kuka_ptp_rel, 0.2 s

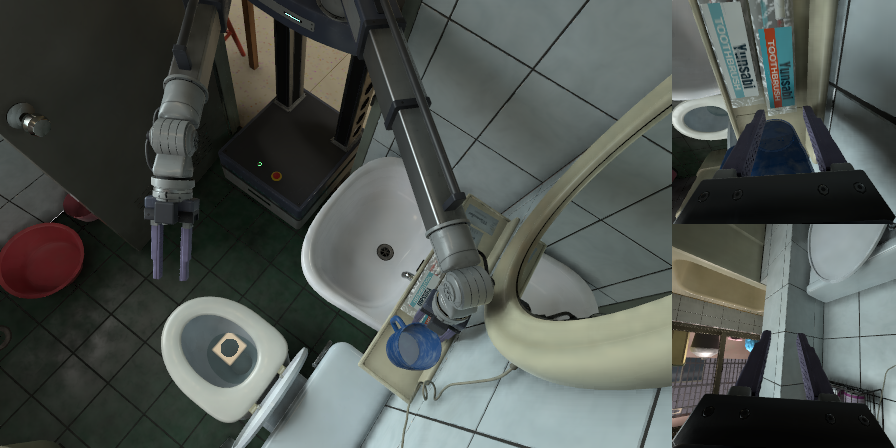R joints -33 150 168 0 -33 0, 821 330 1095, 70 46 -54, -54 84 1, 35. L joints 49 169 212 -2 -80 -48, 585 795 990, 9 15 -98, -2 99 15, 51. Torso joints 736. Camera 836 606 1798, -37 -13 -92, -58 81 12

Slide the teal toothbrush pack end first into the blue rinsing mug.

R: PTP_REL {A1 0.00, A2 -0.6, A3 -0.6, A4 0.00, A5 0.07, A6 0.00}
L: PTP_REL {A1 0.05, A2 -0.1, A3 -0.2, A4 0.01, A5 -0.03, A6 -0.05}
SET_torso({t1 -4.9})
